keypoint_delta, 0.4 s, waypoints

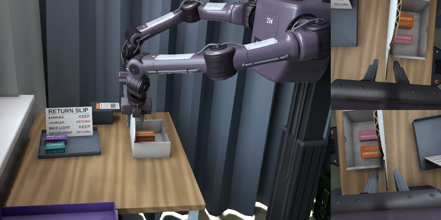R -123 623 1592, 5 93 -37, -99 -1 -15, 35. L -85 621 1325, -7 93 37, 99 1 15, 35. Base. Camera 792, 2 39 92, 100 -6 0

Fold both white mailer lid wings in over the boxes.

R500500500465500495535500505 L501500500463500495533500505 B500500500
